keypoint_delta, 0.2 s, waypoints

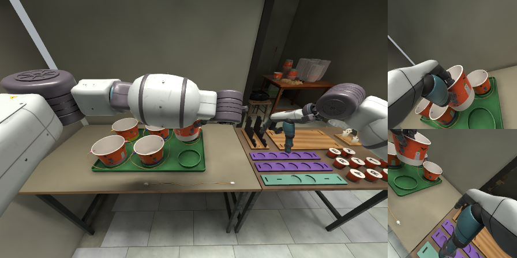R 359 371 450, 1 100 -1, -34 1 94, 84, tips 21 -13 152, 22 128 153, 9 54 93. L 9 323 501, -20 93 31, 49 37 -79, 0, tips 21 -52 152, 33 -72 154, 9 -68 154. Base. Head 0 35. Camera 1415, 0 58 82, 100 0 0

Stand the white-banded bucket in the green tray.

R500498497498501505501500496t500501500i500502500m500500500 L500498496500500501500500501t498495498i500503499m500503498 B471500501
